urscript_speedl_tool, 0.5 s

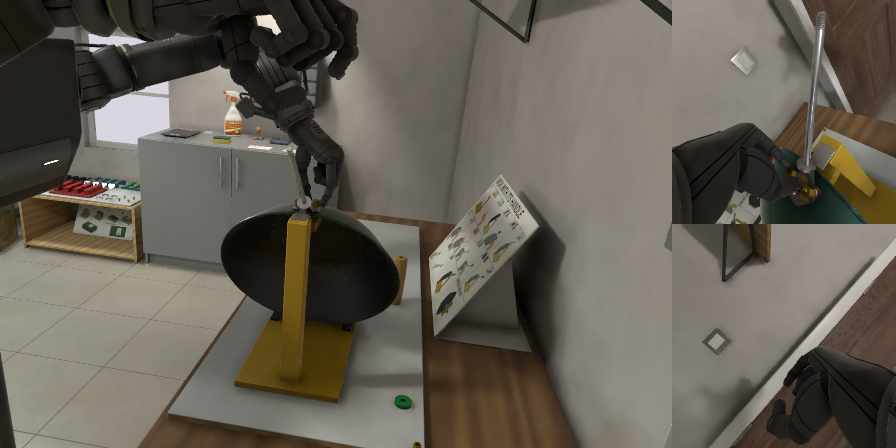R -7 30 355, 63 77 -10, 76 -64 -12, 10, tips 14 23 90, 14 56 92, 5 36 62, -9 34 55, -18 33 50. L -14 220 742, -1 100 0, -90 -1 43, 5, tips 13 -27 105, 13 -52 105, 6 -36 58, -9 -34 52, -18 -34 46. Base. Camera 538, 3 33 94, 100 -8 0

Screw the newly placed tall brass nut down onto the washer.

speedl(in_tool([-0.002, 0.000, 0.000, 0.00, 0.00, 0.00]), a=5) # right
rq_move(223) # right
set_thumb([0.000, 0.000, 0.000]) # right
set_index([0.000, 0.000, 0.000]) # right
set_middle([0.000, 0.000, 0.000]) # right
set_ring([0.000, 0.000, 0.000]) # right
set_little([0.000, 0.000, 0.000]) # right
speedl(in_tool([0.001, -0.001, 0.001, 0.01, 0.00, -0.38]), a=5) # left
rq_move(240) # left
set_thumb([0.000, 0.000, 0.000]) # left
set_index([0.000, 0.000, 0.000]) # left
set_middle([0.000, 0.000, 0.003]) # left
set_ring([0.000, -0.001, 0.005]) # left
set_little([-0.001, 0.000, 0.002]) # left
set_base([0.000, 0.000, 0.000])
